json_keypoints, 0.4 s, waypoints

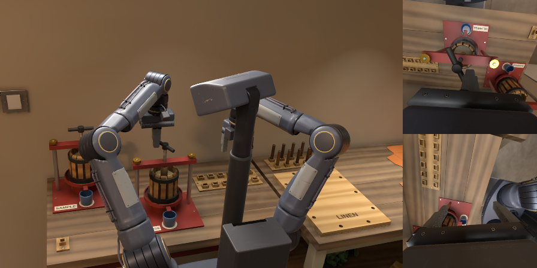R 331 -155 262, 0 0 -100, -96 -29 0, 110. L 446 94 273, -1 0 -100, 1 100 0, 0. Base. Camera -809 387 988, 83 -30 -46, -31 -95 7
{"right": {"points": [331.0, -155.1, 382.0, 392.9, -136.5, 261.8, 268.6, -173.7, 262.1]}, "left": {"points": [446.7, 93.8, 393.0, 446.1, 104.0, 273.0, 446.0, 84.0, 272.9]}, "base": [0.0, 0.0, 0.000]}

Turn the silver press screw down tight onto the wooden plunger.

{"right": {"points": [330.8, -155.7, 381.9, 392.7, -137.1, 261.8, 268.4, -174.3, 262.1]}, "left": {"points": [452.2, 43.0, 391.6, 452.0, 53.4, 271.6, 451.8, 33.4, 271.5]}, "base": [-0.1, 0.0, 0.000]}
